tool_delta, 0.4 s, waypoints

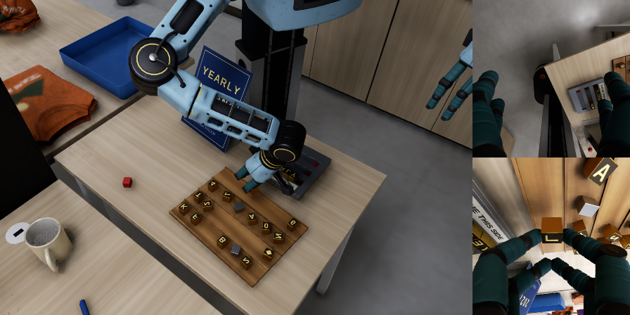R 34 760 605, -32 91 28, -75 -7 -66, 16, tips 19 -15 131, 19 17 131, -19 6 127, -19 -6 127. L 442 475 580, 0 100 0, -88 0 -48, 112, tips 19 66 131, 19 -66 131, -19 -66 131, -19 66 131. Base. Camera 836, 0 75 67, 100 0 0

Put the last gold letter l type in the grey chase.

R480383502488501490485t500511496i500481492m500494498r500506497 L500500500 B500500500
